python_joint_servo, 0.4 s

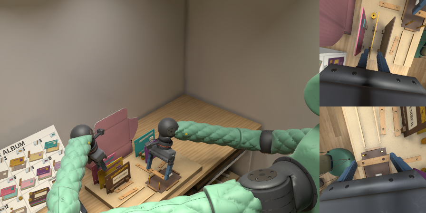R joints 55 7 -65 96 -115 93 -31, 665 254 922, -10 33 -94, 95 30 0, 95. L joints 67 69 -71 99 -85 75 -46, 773 468 971, 10 -32 -94, -95 -30 0, 26. Torso joints 716. Camera -368 818 1942, 75 -42 -51, -50 -87 -2
right.servo_j([0.964, 0.114, -1.130, 1.674, -2.001, 1.620, -0.533])
right.gripper.move(0.095)
left.servo_j([1.172, 1.202, -1.234, 1.721, -1.478, 1.302, -0.807])
left.gripper.move(0.026)
torso.move(0.716)

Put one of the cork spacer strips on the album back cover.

right.servo_j([0.963, 0.087, -1.145, 1.654, -2.016, 1.608, -0.515])
right.gripper.move(0.085)
left.servo_j([1.145, 1.188, -1.242, 1.695, -1.492, 1.273, -0.826])
